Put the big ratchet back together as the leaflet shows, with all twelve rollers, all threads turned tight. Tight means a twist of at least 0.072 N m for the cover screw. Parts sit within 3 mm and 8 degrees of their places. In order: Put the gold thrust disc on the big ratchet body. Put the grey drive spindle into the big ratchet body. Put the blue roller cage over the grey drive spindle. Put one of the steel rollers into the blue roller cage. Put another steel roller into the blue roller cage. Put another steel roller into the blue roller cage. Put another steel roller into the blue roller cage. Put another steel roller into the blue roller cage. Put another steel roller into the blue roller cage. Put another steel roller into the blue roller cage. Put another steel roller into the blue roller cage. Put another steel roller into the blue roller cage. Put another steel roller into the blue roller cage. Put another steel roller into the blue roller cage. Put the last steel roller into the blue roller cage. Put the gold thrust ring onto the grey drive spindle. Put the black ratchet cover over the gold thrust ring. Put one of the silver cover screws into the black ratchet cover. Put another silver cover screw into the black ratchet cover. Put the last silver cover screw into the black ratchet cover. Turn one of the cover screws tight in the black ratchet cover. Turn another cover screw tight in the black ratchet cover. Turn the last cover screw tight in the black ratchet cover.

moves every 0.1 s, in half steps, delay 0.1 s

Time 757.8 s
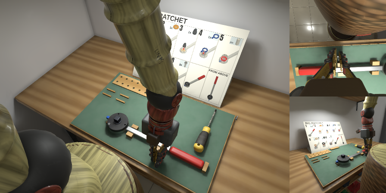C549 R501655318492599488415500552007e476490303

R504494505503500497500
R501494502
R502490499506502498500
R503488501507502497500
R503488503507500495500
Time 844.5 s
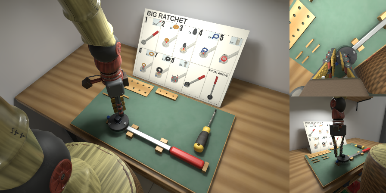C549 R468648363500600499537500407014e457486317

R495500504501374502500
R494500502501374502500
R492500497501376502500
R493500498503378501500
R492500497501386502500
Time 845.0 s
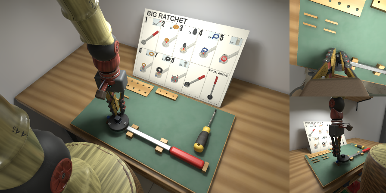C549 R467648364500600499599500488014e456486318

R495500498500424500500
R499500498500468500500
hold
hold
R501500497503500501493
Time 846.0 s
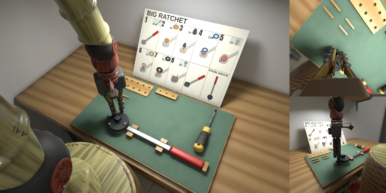C549 R466648364500600499595500532009e456486318

hold
hold
hold
hold
R501500497500508500500
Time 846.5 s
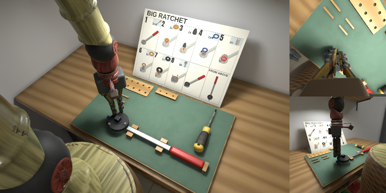C549 R466648364500600500595500532008e456486318

R504500499502548499500
R506500500502592499500
R508500499502618499500
R509500496500624500500
R509500494500626500500
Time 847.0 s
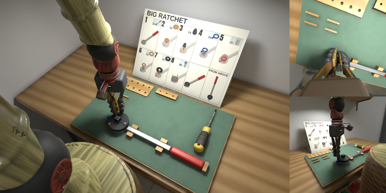C549 R467648364500600500596500472007e456487318

R509500494500626500500
R508500493500626500500
R506500493499618498510
R504500494499578498507
R503500497500534500500
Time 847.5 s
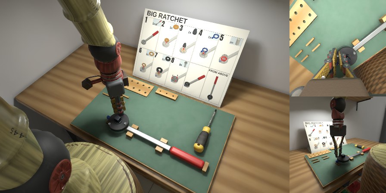C549 R468648363500600500526500403007e457486318

hold
hold
hold
R503500497501494497500
R502500499502454499500
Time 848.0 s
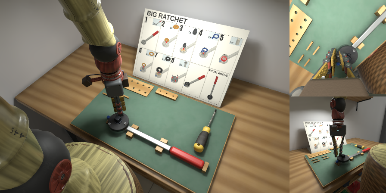C549 R468648363500600500520500402014e457486318

R499500503500410500500
R497500503500382500500
R495502504501376502500
R494502500501376502500
R494502496500378500500
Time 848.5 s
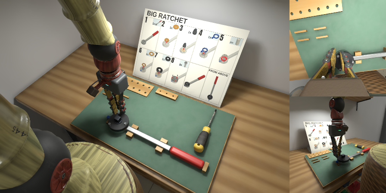C549 R468648365500600500586500448014e457486318

R493502498500378500500
R492502497500386500486
R495502493500424500500
R499502492500468500500
hold
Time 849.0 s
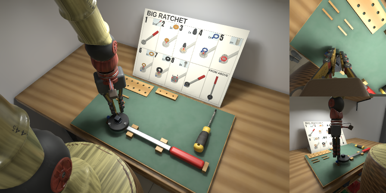C549 R466648365500600500595500531011e456486318

hold
R502500495500500500500
hold
hold
R502500495500510500500
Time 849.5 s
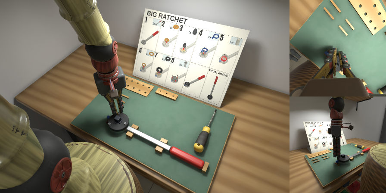C549 R466648365500600500595500532007e456486318

R505500496500548500500
R507500497500592500500
R509500496500618500500
R509500494500626500500
R508500493500626500500
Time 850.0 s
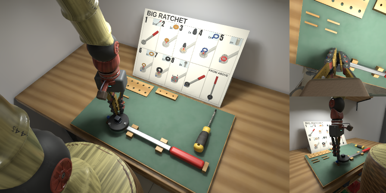C549 R467648365500600500596500472007e456486318

R508500493500626500500
R505500491499626498500
R504500490497618499510
R503500492500578500507
R502500495500534500500
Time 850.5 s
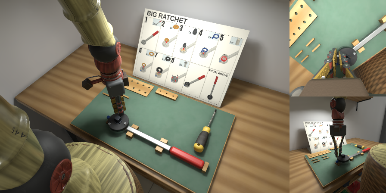C549 R468648363500600500526500403007e457486318

hold
hold
R501500497
R499500498500494500500
R498500501500454500500
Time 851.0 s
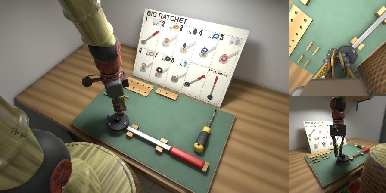C549 R469648363500600500520500402014e457486317

R497500503501410502500
R497500503501384502500
R496502501501378502500
R495502504503378501500
R494502500501378502500
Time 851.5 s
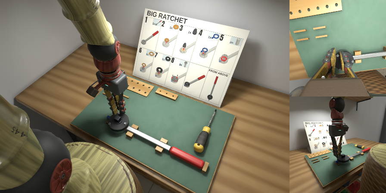C549 R467648364500600499585500448014e457486318

R493502498501376502500
R493502494500384500486
R497502497502424499500
R497502499500468500500
hold
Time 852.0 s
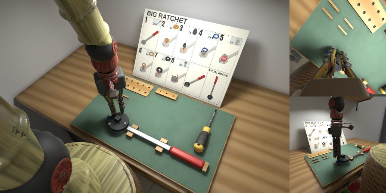C549 R466648365500600500595500531014e456486318

hold
hold
hold
hold
hold
